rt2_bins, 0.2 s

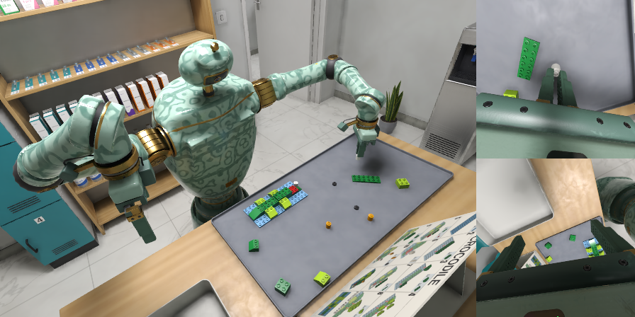R 440 -365 1152, -1 -1 -100, -96 29 0, 110. L 475 389 888, 0 0 -100, -72 69 0, 8. Base. Camera 855 -390 1542, -66 42 -62, 61 78 -13

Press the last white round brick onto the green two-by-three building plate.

0 128 128 128 128 128 128 0 117 91 129 128 129 94 255 128 128 128
